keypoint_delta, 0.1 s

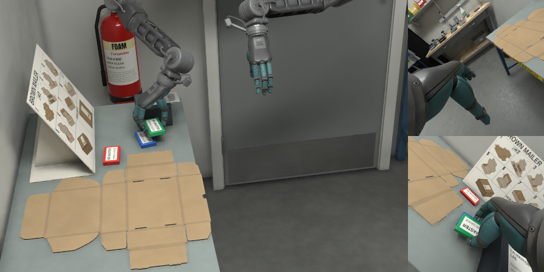R -216 1024 1821, -1 100 0, -94 0 -34, 45, tips 15 15 125, 21 75 126, 4 75 125, -13 76 122. L 112 886 1809, 0 100 0, -13 0 99, 96, tips 15 12 123, 21 -106 124, 4 -106 125, -13 -107 122. Base. Camera 1897, -3 51 86, 100 5 0

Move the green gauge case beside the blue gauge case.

R474509499486500495513501505t500516498i500491499m500495499r500499500 L500500500
